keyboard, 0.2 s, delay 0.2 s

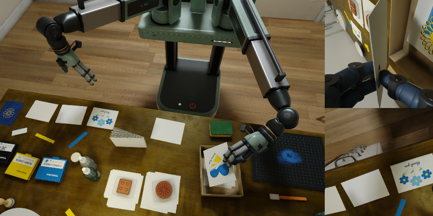R -400 697 572, 0 100 0, 90 0 -44, 126, tips 0 -75 146, 12 74 147, -12 74 147. L 198 756 199, -75 46 -46, 57 81 -11, 0, tips 0 7 144, 12 -7 145, -12 -6 145. Camera 1642, -5 87 49, 100 5 0

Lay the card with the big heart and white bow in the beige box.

L> a3 f8 s5 i4 e4 l1
